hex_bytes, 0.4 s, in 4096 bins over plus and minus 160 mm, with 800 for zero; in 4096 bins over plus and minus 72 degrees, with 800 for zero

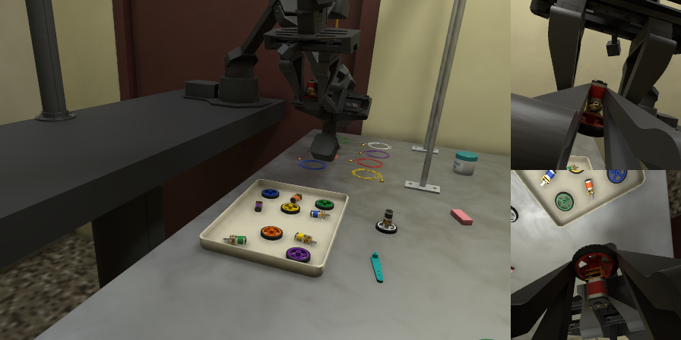R 99 97 635, 16 97 21, -83 1 56, 33. L 102 88 641, -51 -35 -79, -84 1 54, 11. Camera 296, 1 35 94, 100 -4 0

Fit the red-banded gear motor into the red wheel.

8008008008028037FEA818027FB7FB8008008009B6
